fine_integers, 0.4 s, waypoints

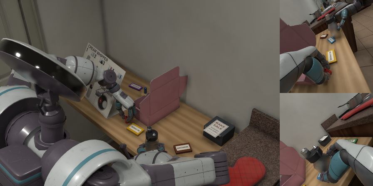R 585 105 68, 73 56 -38, 61 -79 0, 59, tips 21 16 153, 29 96 155, 6 96 154. L 676 382 38, 1 1 -100, -31 95 0, 9, tips 21 -41 153, 33 -71 154, 9 -70 154. Base. Camera -280 -701 1299, 56 57 -60, 69 -72 -3
58470,10492,6779,-22243,-7534,-14859,5948,2139,1636,15337,2940,9636,15458,560,9614,15433,67623,38167,3795,-4897,30965,95,936,2133,-4115,15268,3334,-7142,15432,868,-7039,15383,0,0,0

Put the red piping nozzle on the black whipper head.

58436,10480,6817,-22222,-7513,-14874,4474,2475,5046,14635,2890,7378,15053,541,8528,15230,67608,38165,5940,-5435,30881,100,0,2249,-4913,15087,3260,-6687,15346,915,-6760,15309,0,-2,-2
